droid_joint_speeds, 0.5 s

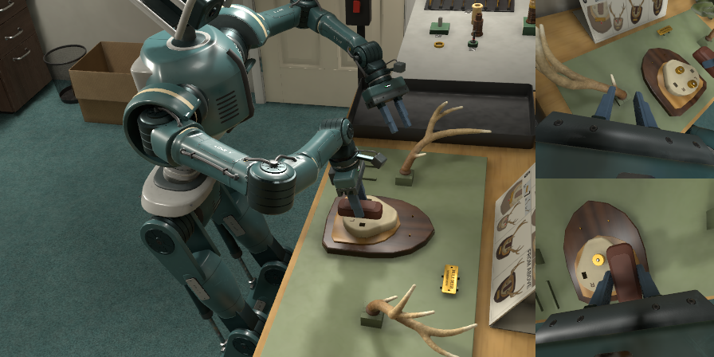R joints 89 29 -102 112 -110 77 85, 435 -69 128, 25 1 -97, 3 -100 0, 41. L joints 60 72 -72 117 -101 41 -1, 482 226 170, 49 -49 -72, -70 -71 0, 33. Torso joints 427. Base. Camera 682 -1246 1118, -30 75 -60, 95 30 -10

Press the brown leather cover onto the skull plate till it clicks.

[-0.05, -0.32, -0.01, -0.24, -0.01, 0.00, 0.09, 0.73, 0.01, 0.00, 0.01, 0.01, 0.01, 0.01, 0.00, 0.70, -0.007, 0.000, 0.000, 0.000]
